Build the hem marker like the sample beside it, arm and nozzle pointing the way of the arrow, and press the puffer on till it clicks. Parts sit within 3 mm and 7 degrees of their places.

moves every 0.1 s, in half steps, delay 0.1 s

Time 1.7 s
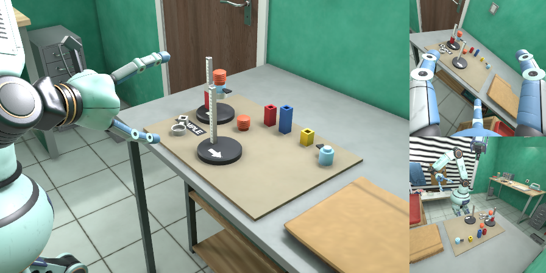C531 R471576414554529579582501443142t500418647i571541647m429541647e407505426

hold
B502498500
B505492500
B510484500
B515476500
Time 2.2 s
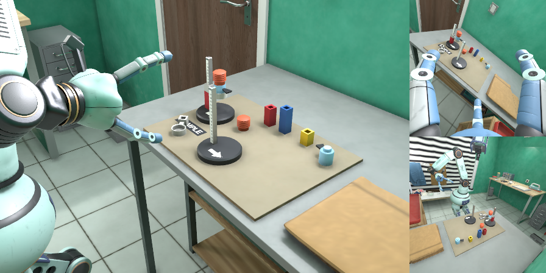C531 R475576413554529579582501443142t500418647i571541647m429541647e411505425

B519471499
B520469499
B520470500
B518473500
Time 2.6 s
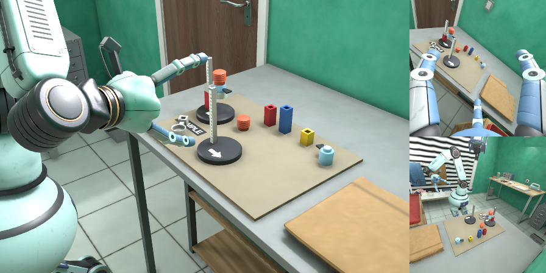C531 R491576410554529579582502443142t500418647i571541647m429541647e427505422

B515477500
B511483500
B506491500
hold
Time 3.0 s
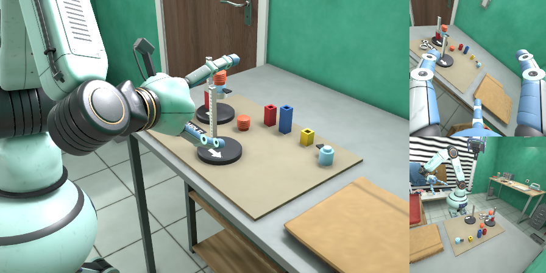C531 R500576408554529579582502443142t500418647i571541647m429541647e436505420

hold
hold
hold
hold
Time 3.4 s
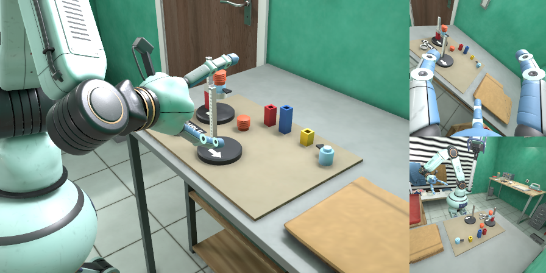C531 R499576408554529579582501443142t500418647i571541647m429541647e436505421

R507508520502494502500t500505500i496498500m504498500
R512516543504486504500t500511500i491495500m509495500
R521522567506480504500t500512500i490494500m510494500
R528526583508474506500t500510500i491495500m509495500
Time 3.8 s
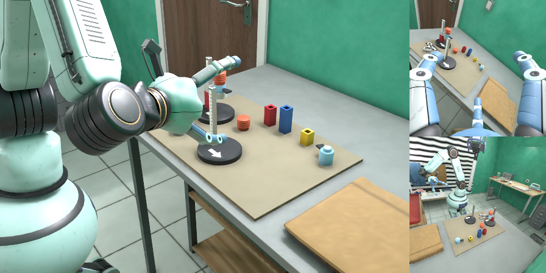C531 R502579417546528584587505451128t500428647i563536647m437536647e439507421

R529528594506468506500t500507500i491495500m509495500
R529530598504466506500t500505500i491495500m509495500
R531530600502464508500t500505500i491495500m509495500
R531530600497462512500t500506500i491495500m509495500
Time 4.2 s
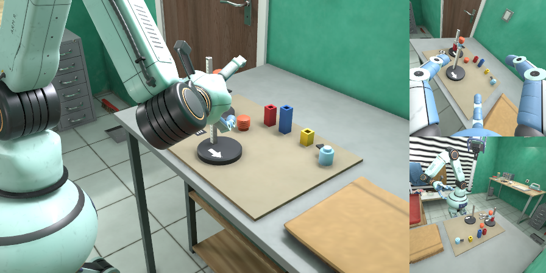C531 R509586441518527595597512478105t500437647i551530647m449530647e449511425

R530526592487460519500t500507500i491495500m509495500
R528524583477460527500t500508500i491494500m509494500
R526522577469464528500t500508500i490494500m510494500
R524520573461468528500t500508500i490494500m510494500
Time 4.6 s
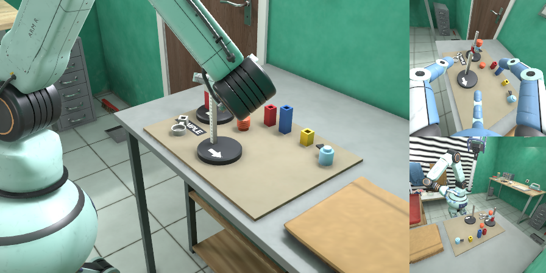C531 R514592459483545587595531503082t500446647i540523647m459523647e459515433

R523518569455474526500t500508500i490494500m510494500
R523518567453478522500t500508500i489494500m511494500
R521516565449484518500t500511500i491495500m506497500
R519518565445490515500t500512499i495497499m505497499
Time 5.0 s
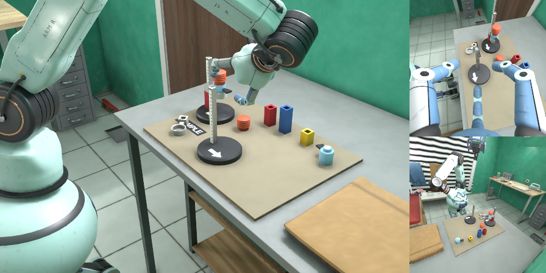C531 R518596473461569561588547502058t500457647i529517647m470517647e463518443

R517518565443496509500t500512500i497498500m504498500
R517518565442500505500t500504499i493496498m508496498
R517518565442506499500t500516495i477487490m524486490
R517520565442510493500t500505499i494497498m506497498
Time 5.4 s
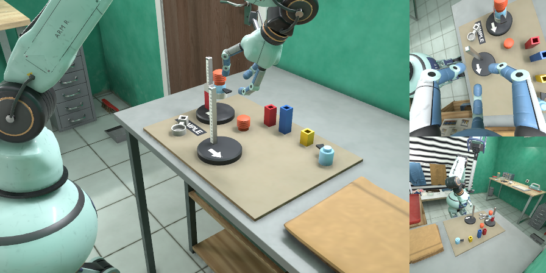C531 R522601486460588526586546479028t500471644i516509643m484510643e465522456

R515520565445514487500t500517495i484491493m516491493
R515522563447516481500t500496503i513507505m487507505
R515524563451518476500
R515524565453522472500i514508505
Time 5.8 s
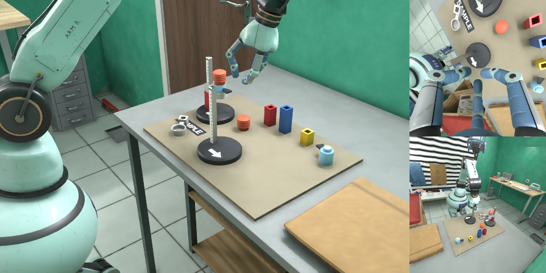C531 R526606499474596493587520454038t500471646i523513646m477513646e465526468

R513526565458524468500
R515528565462524462500
R515530565466524456500
R517532567470522452500
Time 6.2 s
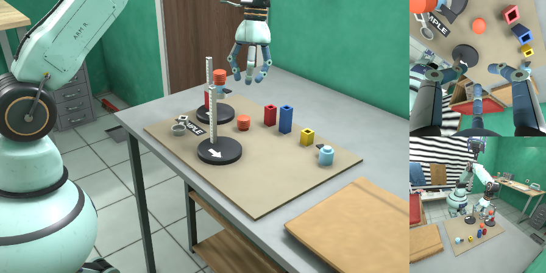C531 R530613513499595468576480439045t500469647i526515646m473515647e463532482

R517538569476522451500
R521544571482522449500
R523552571489520447500
R523560569493516448500
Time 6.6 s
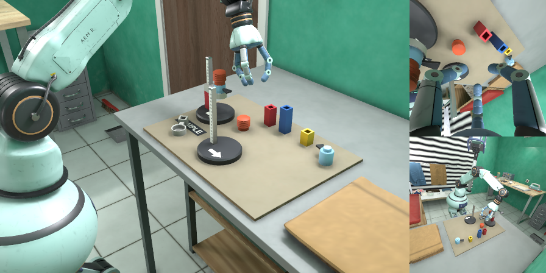C531 R535621526524586455555450433045t500469647i527515647m473515647e461543496

R521564555496512458500
R520564537498508468500
R517550513497506480500
R512536499498504490500
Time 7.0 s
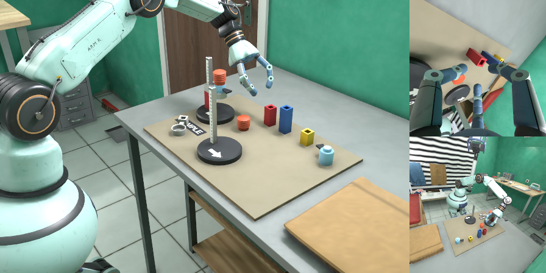C531 R540634535541576450535436432045t500469647i527515647m473515647e462556504

R506520494
R502510496
hold
hold
